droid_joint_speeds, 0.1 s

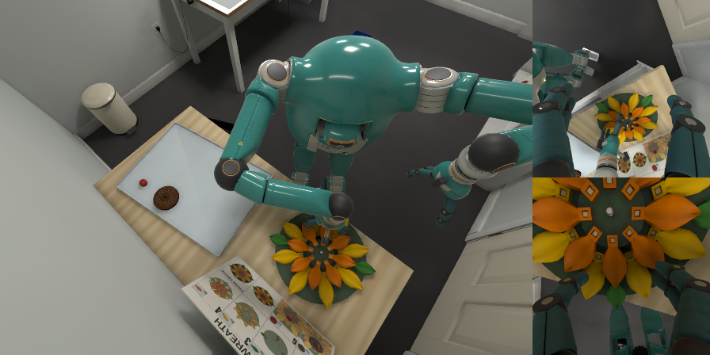R joints 100 39 -81 105 -95 82 7, 422 -15 846, 0 0 -100, -16 -99 0, 93, tips 0 -55 145, 12 55 147, -12 55 147. L joints 120 86 -75 128 -64 93 90, 359 224 1059, 0 1 -100, 93 36 0, 126, tips 0 75 145, 12 -74 147, -12 -74 147. Torso joints 438. Base. Camera 651 -150 1711, -42 -10 -90, -13 99 -5

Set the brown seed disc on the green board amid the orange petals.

[-0.09, 0.80, 0.12, 0.60, 0.12, 0.04, -0.20, 0.08, 0.000, 0.000, 0.000, 0.000, 0.000, 0.000, 0.000, 0.000, 0.000, 0.00, 0.01, 0.00, 0.00, 0.00, 0.00, -0.01, 0.00, 0.000, 0.000, 0.000, 0.000, 0.000, 0.000, 0.000, 0.000, 0.000, 0.000, 0.000, 0.000, 0.00]
